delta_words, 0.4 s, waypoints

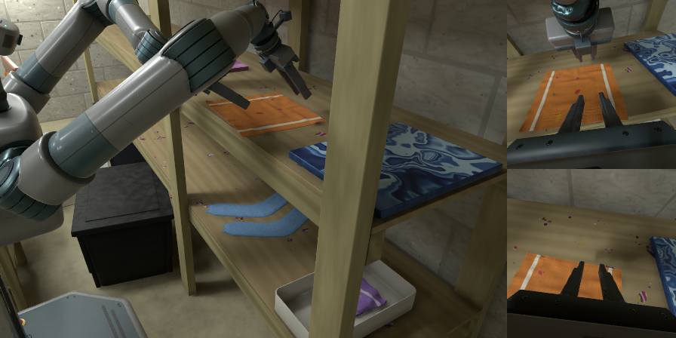R 137 334 1087, 55 79 28, 46 0 -89, 36. L -34 333 1003, 74 58 35, 43 0 -90, 36. Base. Camera 878, 0 47 88, 100 0 0

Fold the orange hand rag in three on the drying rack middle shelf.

R right 1 up 1 near 3 cw 1 L right 1 near 1 tipaway 0 B500500500
